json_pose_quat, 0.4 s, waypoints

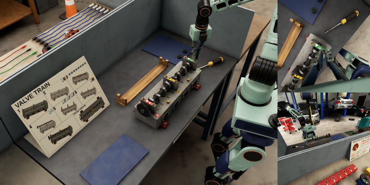R 346 -209 189, -1 0 -100, -85 -53 0, 9. Base. Camera 227 1024 1140, 24 -65 -72, -94 -34 0
{"arm": {"position": [0.346, -0.209, 0.189], "rotation": [0.000, -0.876, 0.482, 0.003], "gripper": 0.009}, "base": [0.000, 0.000, 0.000]}

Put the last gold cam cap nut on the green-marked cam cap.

{"arm": {"position": [0.347, -0.211, 0.186], "gripper": 0.000}}
